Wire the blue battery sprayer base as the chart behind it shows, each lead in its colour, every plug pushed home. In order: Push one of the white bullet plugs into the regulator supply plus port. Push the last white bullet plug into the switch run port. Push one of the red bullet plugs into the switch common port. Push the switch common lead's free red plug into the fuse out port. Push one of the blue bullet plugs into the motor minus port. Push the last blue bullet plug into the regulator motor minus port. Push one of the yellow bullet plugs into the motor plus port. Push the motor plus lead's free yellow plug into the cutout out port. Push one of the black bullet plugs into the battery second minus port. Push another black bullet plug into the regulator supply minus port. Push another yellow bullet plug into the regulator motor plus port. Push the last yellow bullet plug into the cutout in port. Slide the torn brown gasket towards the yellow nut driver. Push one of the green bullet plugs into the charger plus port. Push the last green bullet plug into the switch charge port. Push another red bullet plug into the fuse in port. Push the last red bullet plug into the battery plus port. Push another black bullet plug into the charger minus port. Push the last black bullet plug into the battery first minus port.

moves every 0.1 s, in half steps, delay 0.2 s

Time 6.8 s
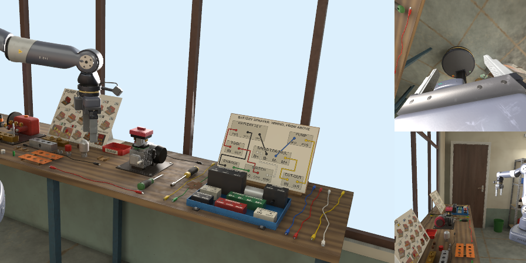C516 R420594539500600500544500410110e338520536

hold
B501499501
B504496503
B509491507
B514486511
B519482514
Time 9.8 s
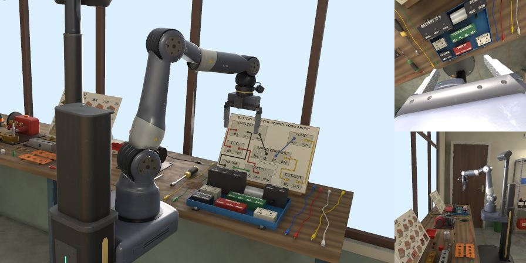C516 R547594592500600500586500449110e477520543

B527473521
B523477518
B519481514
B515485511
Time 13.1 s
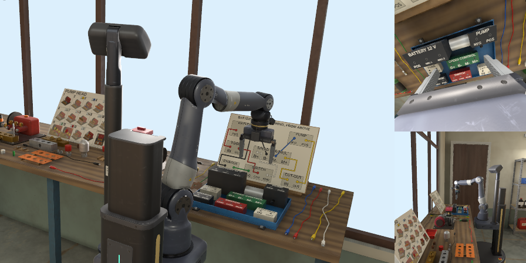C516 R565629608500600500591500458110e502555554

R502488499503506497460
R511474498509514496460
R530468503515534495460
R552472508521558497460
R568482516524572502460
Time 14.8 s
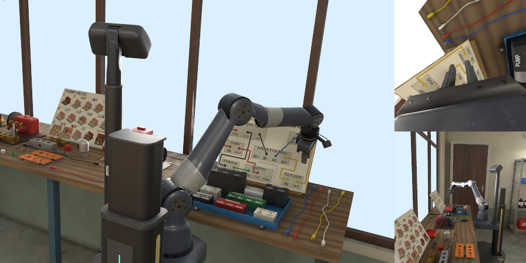C516 R622632628516588546443546432024e536569564

R580550537530560528500
R578554537531558532500
R574560536531558534500
R564568534531556534500
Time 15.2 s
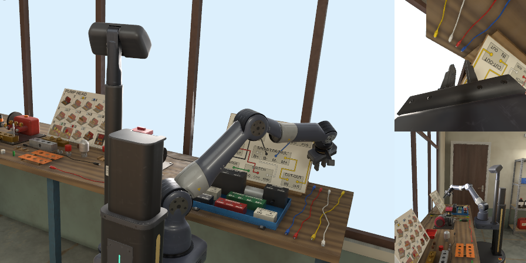C516 R641642637521580556411540477024e550583569

R556574532533554536500
R544574525527544533500
R525566516519532525500
R512548509510520517500
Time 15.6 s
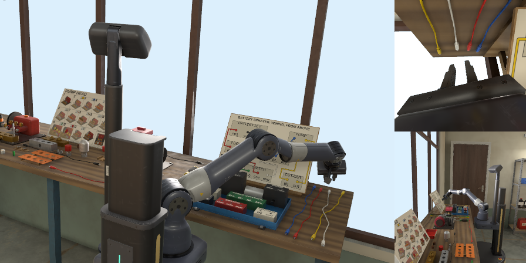C516 R656660644525572565404510526024e564605573

R503530503504510509500
R500512500501504502500
hold
hold
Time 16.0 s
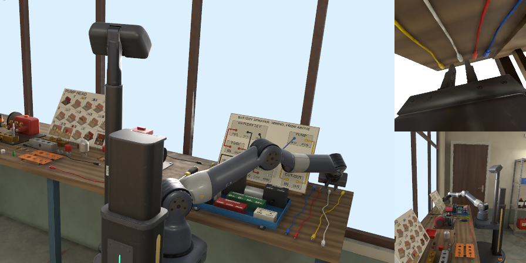C516 R658668645526571566407500536024e566610574

R496498499
hold
hold
hold
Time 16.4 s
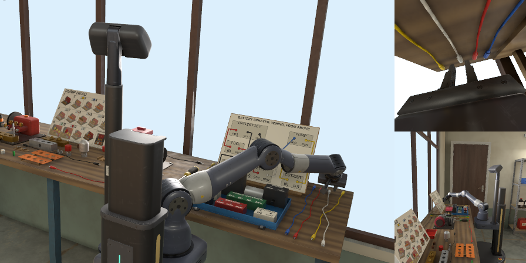C516 R658668645526571566407500536024e566610574

hold
R499496498
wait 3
R496500499
R494504501
R494506501
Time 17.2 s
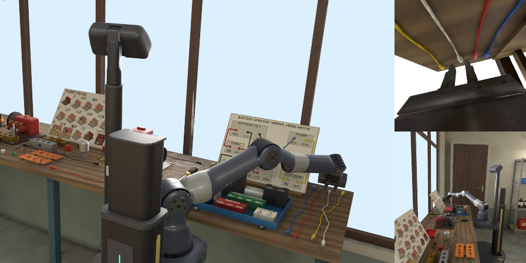C516 R658668645526571566407500536024e566610574

R496508501
R496508499
R496510499
R498508500
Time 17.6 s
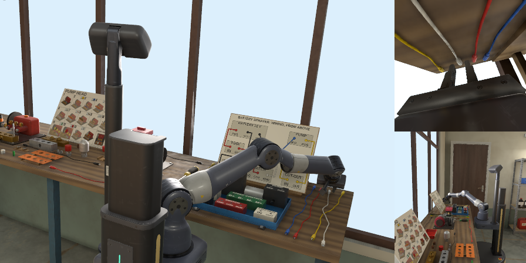C516 R657670646526571566407500536024e566610574

R498510500
R498510500
R498510500
R498498500
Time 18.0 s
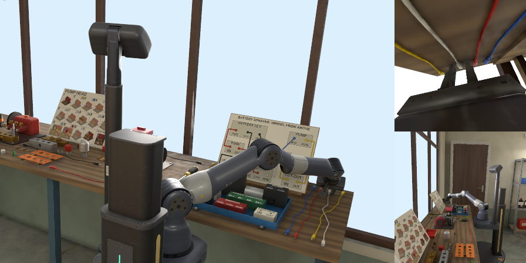C516 R657672646526571566407501536024e566610575

hold
hold
hold
hold
hold
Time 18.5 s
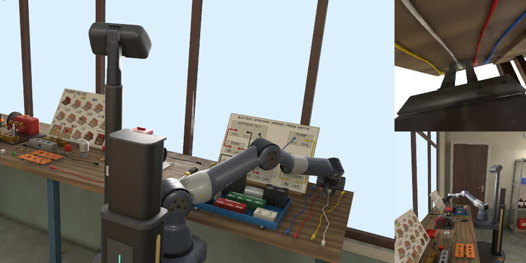C516 R657672646526571566407500536025e566610575

R498498500500500500475
hold
R498500500
hold
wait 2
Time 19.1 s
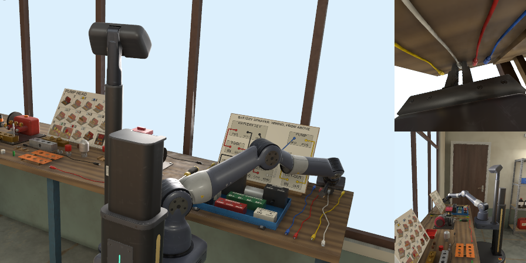C516 R657672646526571566407501536011e566610575

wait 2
R496486491
R490470481499498498500
R481438469498492489500
R471416458496486481500
R462402452492478471500
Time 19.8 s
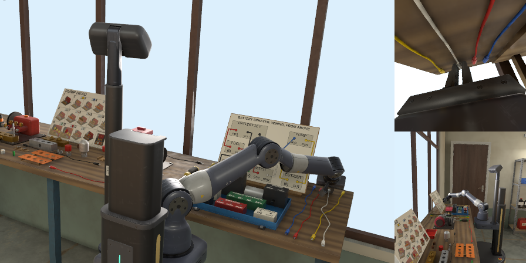C516 R656669644526571566407501535010e565607574

R454400452488470464500
R447400455488466456500
R447408457487466452500
R444412458484462447500
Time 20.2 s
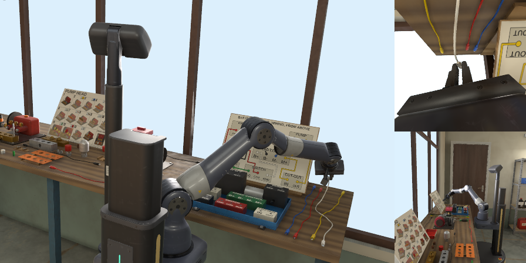C516 R647647633530568567405527516010e551582564

R441422461480462446500
R437430461478462444500
R433436460476462443500
R433446462476462443500
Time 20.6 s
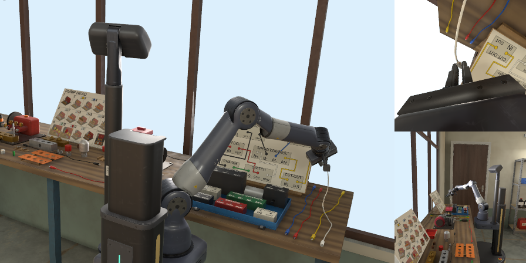C516 R636631625537563568420559490010e538569559

R427454462474462443500
R422464463471464442500
R418474462468464443500
R417484462468466445500
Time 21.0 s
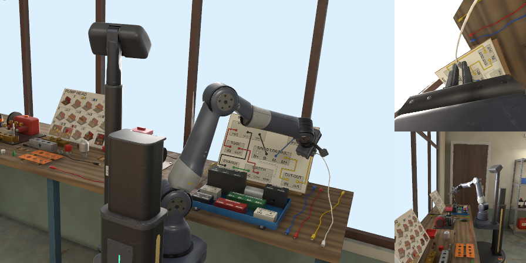C516 R621618616544557569459581459010e519558551

R412492463468466445500
R408502464465466447500
R407512466462468450500
R405522469462468452500
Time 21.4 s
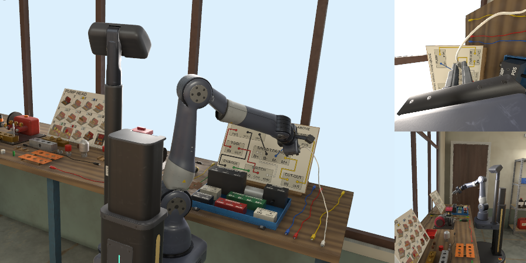C516 R602615608550553568509576435010e498553545

R406532474463466454500
R405544478463466456500
R406554482464466461500
R407564486465464467500
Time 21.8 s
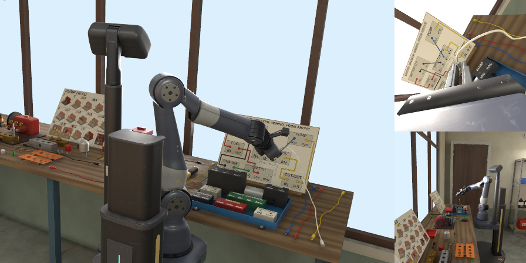C516 R578621600553552567554540426010e473554537

R411572493465462473500
R417582503469462482500
R423590511471464491500
R443584515475468500500
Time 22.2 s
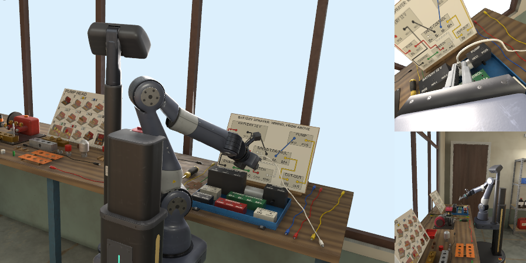C516 R560633598549556567576509436010e465556533

R461574518480476508500
R478554513488486509500
R489534510494492509500
R497514503
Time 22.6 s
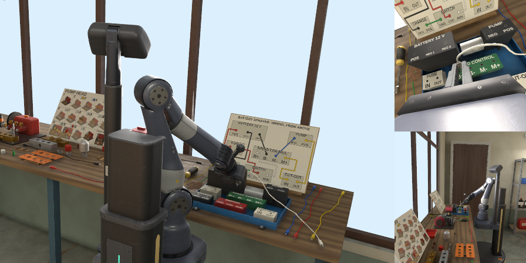C516 R547651600535567565589498455010e472555533

hold
hold
hold
hold
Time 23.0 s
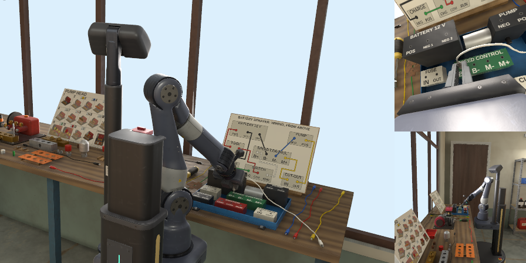C516 R545656601530570564591500458010e477554536

hold
R503500503
hold
R502502500
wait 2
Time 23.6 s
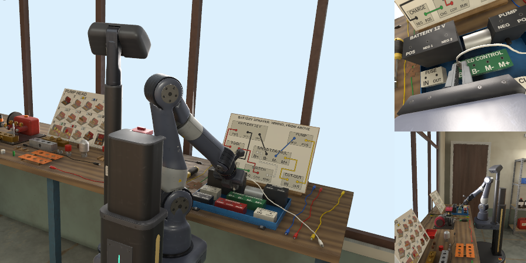C516 R546656602530570564591500458010e477554536

hold
R497506503
R497514505
R497516503
R500514500
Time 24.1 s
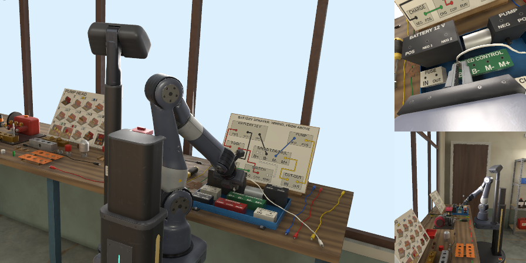C516 R545656602530570564591500458010e478553536

R500518500
R502522500
R502520500
R502520500
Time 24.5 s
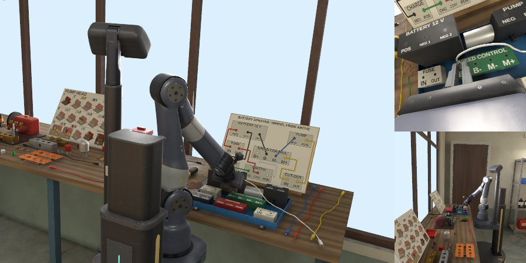C516 R545660602530570565591500458010e482553538

R502518499
hold
R502512499
R502506499
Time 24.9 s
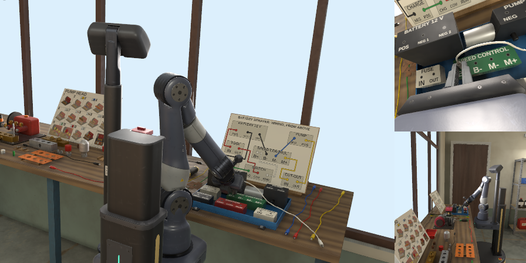C516 R545661603530569566591500459010e484553540

R502504499
hold
hold
R502500500500500500500
